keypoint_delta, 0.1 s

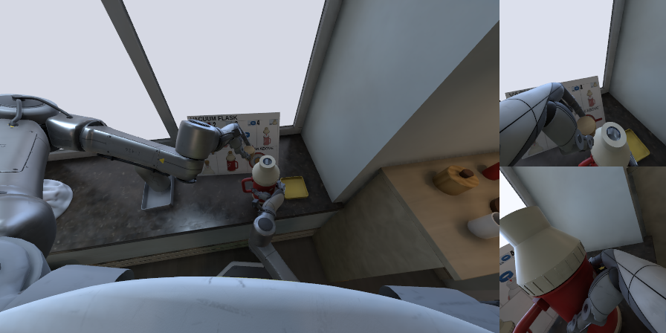R 70 672 385, -35 44 83, 92 1 38, 94, tips 9 -5 133, 26 106 136, 7 104 136, -10 103 132. L -7 454 401, 53 85 2, 5 0 -100, 24, tips 14 -21 134, 17 -73 135, 7 -49 68, -12 -46 60. Base. Head 3 54. Camera 771, 0 81 58, 100 0 0

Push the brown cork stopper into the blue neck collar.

R500500500514500506486499494t485540499i500488502m499483499r500495501 L540469500499500511502500480t501485497i502515496m500501501r500500501 B500500500
